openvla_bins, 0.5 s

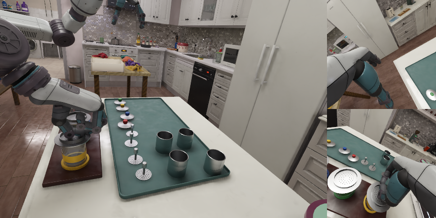R -202 70 456, -9 86 51, 94 -10 33, 0, tips 24 48 133, 28 66 136, 9 56 78. L -179 -437 893, -11 91 39, -92 6 -39, 119, tips 22 14 152, 30 -130 154, 6 -130 154. Camera 353, 11 -91 -39

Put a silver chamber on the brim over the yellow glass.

129 118 124 128 128 128 8 128 123 128 127 135 128 128 127 134 128 128 128 128 128 128 255 128 128 128 128 128 128 128 128 128
